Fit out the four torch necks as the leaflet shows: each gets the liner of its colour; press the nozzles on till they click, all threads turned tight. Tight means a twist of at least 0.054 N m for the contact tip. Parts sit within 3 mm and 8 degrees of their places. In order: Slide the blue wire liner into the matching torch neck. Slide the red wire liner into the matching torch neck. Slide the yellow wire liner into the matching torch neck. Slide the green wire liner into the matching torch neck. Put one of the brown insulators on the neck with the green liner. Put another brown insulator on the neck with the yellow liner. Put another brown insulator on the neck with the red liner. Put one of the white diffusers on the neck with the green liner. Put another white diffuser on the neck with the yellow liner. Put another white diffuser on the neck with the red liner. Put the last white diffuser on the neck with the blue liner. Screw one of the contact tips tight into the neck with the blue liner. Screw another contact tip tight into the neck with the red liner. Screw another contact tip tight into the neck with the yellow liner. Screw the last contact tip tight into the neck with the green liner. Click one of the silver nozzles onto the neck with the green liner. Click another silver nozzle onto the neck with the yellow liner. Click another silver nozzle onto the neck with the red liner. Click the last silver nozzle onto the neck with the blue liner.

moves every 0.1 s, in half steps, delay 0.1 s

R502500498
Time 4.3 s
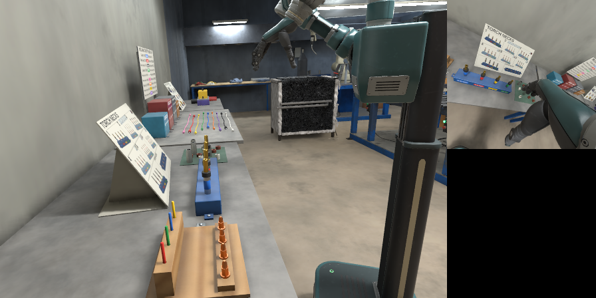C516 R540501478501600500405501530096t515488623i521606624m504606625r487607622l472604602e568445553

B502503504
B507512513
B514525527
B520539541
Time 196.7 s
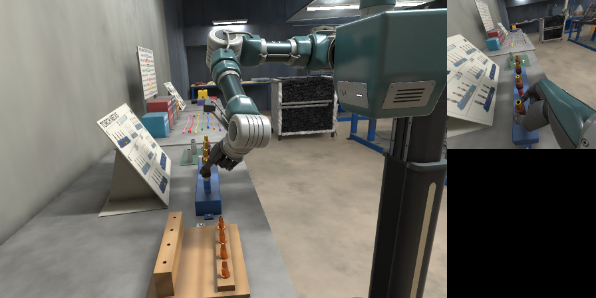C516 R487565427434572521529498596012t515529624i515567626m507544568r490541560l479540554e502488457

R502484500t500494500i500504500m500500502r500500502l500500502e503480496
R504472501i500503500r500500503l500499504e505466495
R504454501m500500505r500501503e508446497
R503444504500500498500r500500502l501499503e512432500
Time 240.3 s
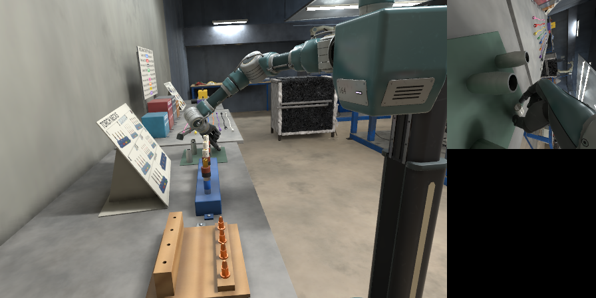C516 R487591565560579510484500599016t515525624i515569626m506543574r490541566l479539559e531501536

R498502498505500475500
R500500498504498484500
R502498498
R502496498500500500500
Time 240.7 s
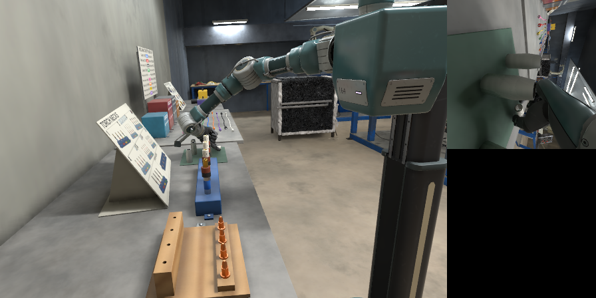C516 R487591565571569512483500599016t515525624i515569626m506543574r490541566l479539559e524506529

R502498498
hold
hold
hold
hold
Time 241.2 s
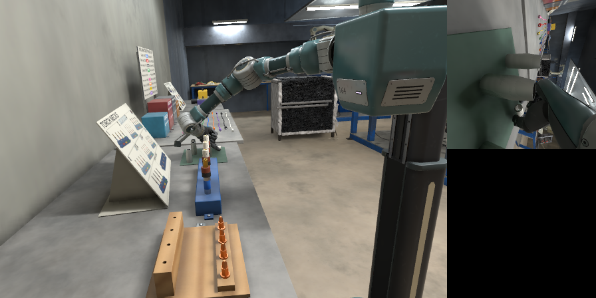C516 R487591565571569512483500599016t515525624i515569626m506543574r490541566l479539559e524506529

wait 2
Rt500505500i500494500
hold
Rt500505500i500493500
Rt500505500i501493500
Rt500504500i501493500
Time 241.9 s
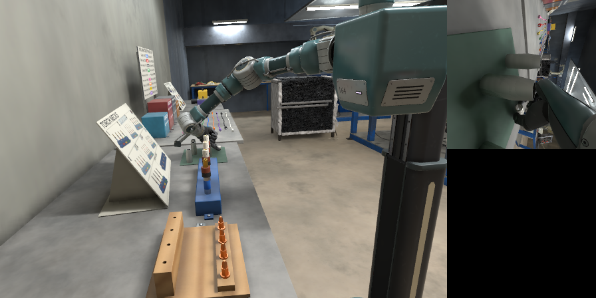C516 R487591565571569512483500599008t515530625i515563626m506543574r490541566l479539559e524506529

Rt500502499i500496499
Rt501505498i501494497m500500498r500500498l500500498
Ri501495498m500500497r500500497
Ri501496499m500500497l500500497
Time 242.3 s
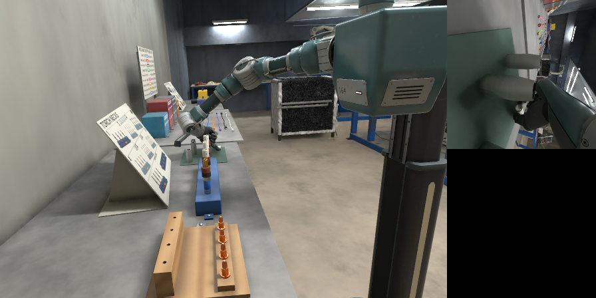C516 R487591565571569512483500599007t515530624i516560625m506544573r490541565l479539558e524506529

Rt500505499m500500497r500500497
R502490498m500500497l500501498
R504478499
R505456493500500502500
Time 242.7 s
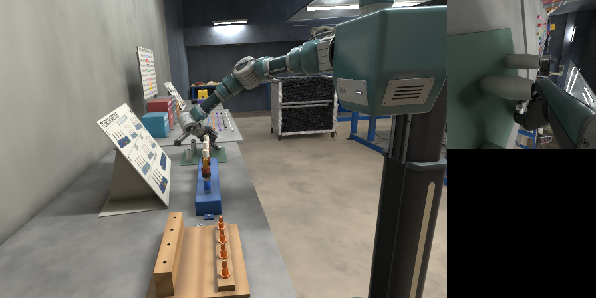C516 R487590565571569512483500599007t515530624i516561626m507544569r490541561l479540555e524506529

R506436485499502506500
R504414470498504512500
R504400454498506518500
R505392444497506522500
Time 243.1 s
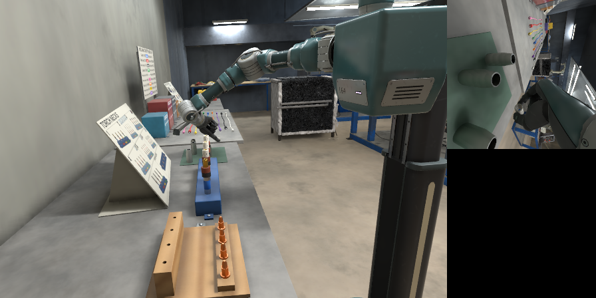C516 R487577561567573510485500599007t515530624i516561626m507544569r490541561l478540555e529498535

R506390438497508526500
R507390436496510528500
R507392434496510530500
R508398428498510532500t501506499m500500499r500501499
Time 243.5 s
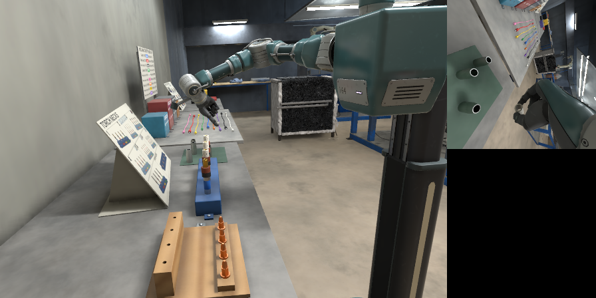C516 R487556549552585506490499599007t515530624i516561626m507544569r490541561l478540555e539488543

R509404420497512534500l500500499
R508414408497512536500t501505499i500495498e518464504
R506426398497512538500m500500499e507450495
R507442388499512538500e494452487
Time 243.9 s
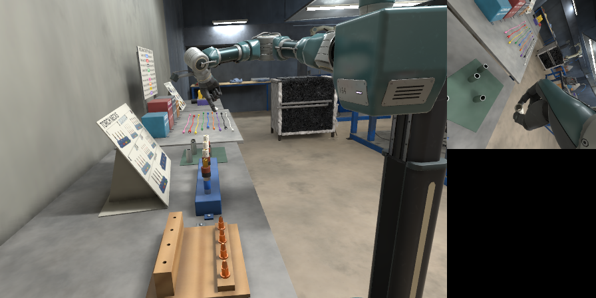C516 R487538533530595502497499600007t515531625i515561626m507544568r490541560l478540554e546482546

R508458384501512538500e480468481
R508476380501512538500e471478478
R506490378501512538500e460474468
R507502376501512538500e450462455
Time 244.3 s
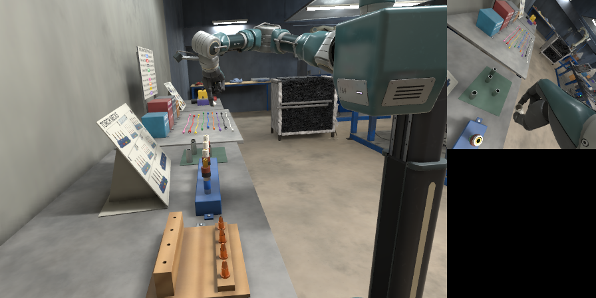C516 R487531511503600502505498600007t516531625i515561625m507544567r490541560l478540554e543475543

R507510374503512539500e438458439
R509516372503512539500e427464426
R509522374503512539500e422460405
R507524376503512537500e421460384
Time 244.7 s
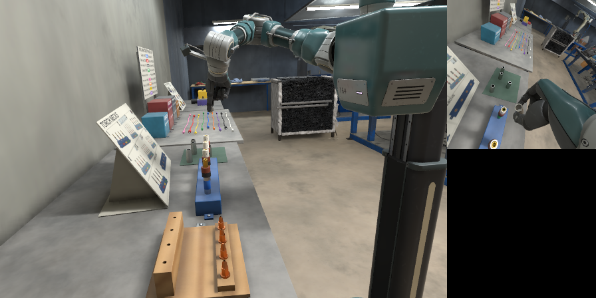C516 R487533486476597505514498599007t516531625i515561625m507544567r490541560l478540554e531467531

R507524376505512535500e424456363
R507524376505510535500e430470349
R507522376506510533500e444472335
R506524378506510531500e455492337
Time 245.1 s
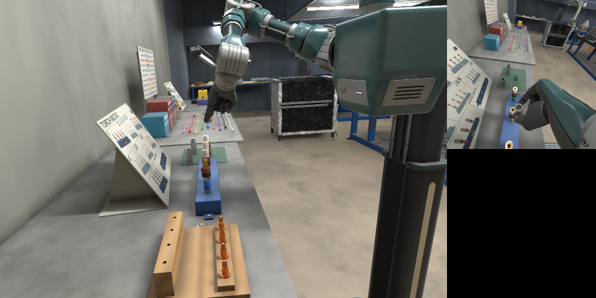C516 R487537462453587512521498598007t516531625i515561625m507544567r490541560l478540554e515459504

R506524378506508527500e465514342
R504526381507506525500
R503526389505506521500
R504530410504504517500
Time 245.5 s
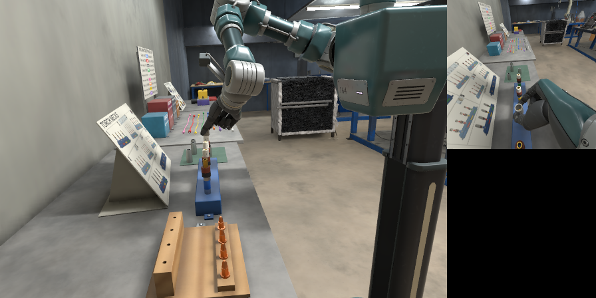C516 R487542438438576519527498596007t516531625i515561625m507544567r490541560l478540554e508460471

R504530438501502510500e488556442
R502528468501500506500e487552476
R501522490e491536493
R500514498
